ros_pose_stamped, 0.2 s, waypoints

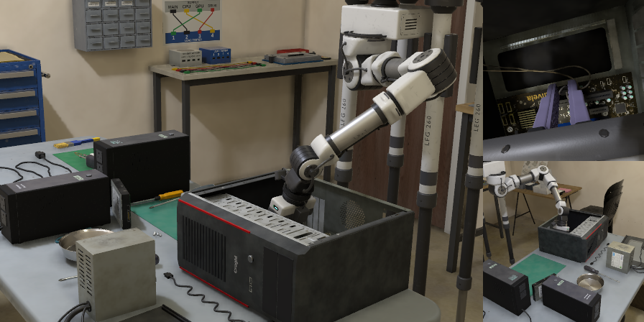R 651 95 50, 0 -33 -94, -100 4 -1, 14. Base. Camera 1837 1256 731, -64 -71 -28, -75 67 1
pose: {position: {x: 0.6513, y: 0.0951, z: 0.0504}, orientation: {x: 0.683, y: -0.711, z: 0.121, w: 0.118}}
gripper: {position: 0.0139}
base: {forward: 0.0000, left: 0.0000, turn_left: 0.000}

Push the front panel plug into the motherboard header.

pose: {position: {x: 0.6511, y: 0.0924, z: 0.0485}, orientation: {x: 0.685, y: -0.712, z: 0.109, w: 0.108}}
gripper: {position: 0.0133}
base: {forward: 0.0000, left: -0.0001, turn_left: 0.000}
